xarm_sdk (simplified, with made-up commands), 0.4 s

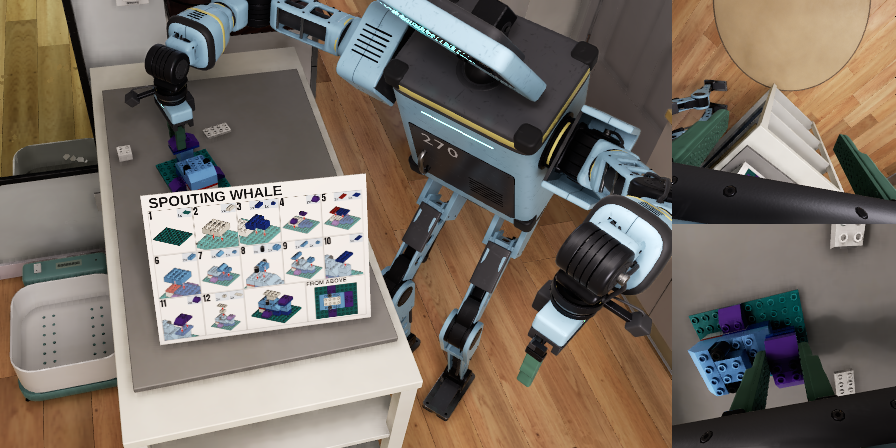R 414 -556 109, -1 0 -100, -37 -93 0, 30. L 583 396 380, 0 0 -100, 100 -10 0, 110. Base. Camera 1278 475 1296, -56 -37 -74, -61 79 6
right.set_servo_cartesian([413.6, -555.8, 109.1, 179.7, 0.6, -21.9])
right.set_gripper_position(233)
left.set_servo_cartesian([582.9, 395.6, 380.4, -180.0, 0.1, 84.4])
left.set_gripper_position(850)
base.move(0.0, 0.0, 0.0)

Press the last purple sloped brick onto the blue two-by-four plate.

right.set_servo_cartesian([412.8, -556.0, 89.5, 179.8, 0.6, -21.9])
right.set_gripper_position(2)
left.set_servo_cartesian([583.4, 395.5, 379.9, -180.0, 0.1, 84.4])
